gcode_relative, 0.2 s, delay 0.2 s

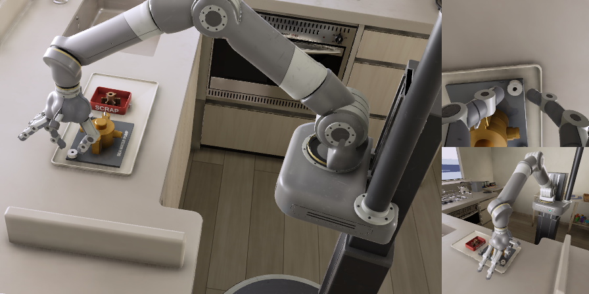R 727 82 56, 0 0 -100, 100 5 0, 34, tips 0 -30 176, 30 124 157, 0 28 178, -30 125 157. Camera 110 1155 1150, 15 -74 -66, -95 -29 11

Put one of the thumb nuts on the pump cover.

G91 G1 X0.2 Y-0.1 Z-4.4 A-0.5 B0.0 C1.5 S33.9
